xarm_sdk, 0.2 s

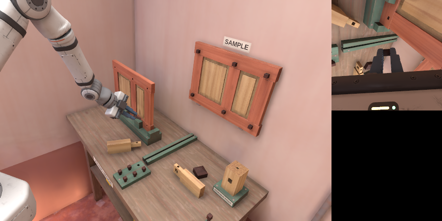R 639 -175 970, 48 -54 -69, 81 -3 59, 13. Base. Camera -95 -546 1503, 82 24 -52, 31 -95 5
arm.set_servo_cartesian([639.0, -175.5, 970.5, 139.6, 25.0, 67.8])
arm.set_gripper_position(100)
base.move(0.0, 0.0, 0.0)

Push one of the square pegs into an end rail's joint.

arm.set_servo_cartesian([646.3, -174.8, 959.6, 139.3, 32.5, 74.6])
arm.set_gripper_position(0)
base.move(-0.1, 0.0, 0.0)
